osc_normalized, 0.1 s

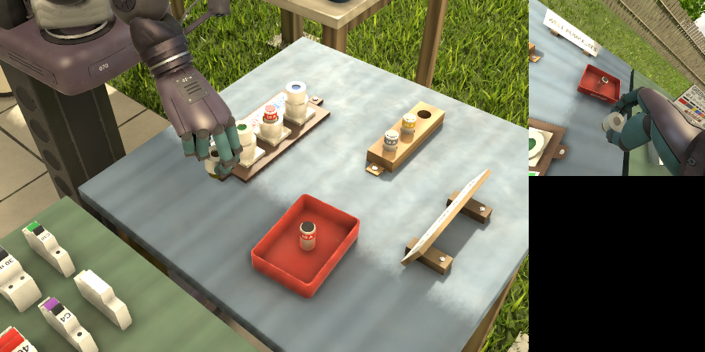R 504 -112 119, 0 -1 -100, 97 -24 0, 27, tips 15 26 124, 23 68 126, 6 67 125, -10 41 57, -21 41 52. Camera 937 -513 659, -46 54 -71, 79 62 -5

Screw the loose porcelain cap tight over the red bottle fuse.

[-0.029, 0.122, 0.005, -0.001, 0.000, 0.075, 0.74, 0.000, 0.000, 0.000, 0.000, 0.000, 0.000, 0.000, 0.000, 0.000, -0.006, 0.004, -0.002, 0.000, 0.000, 0.000]
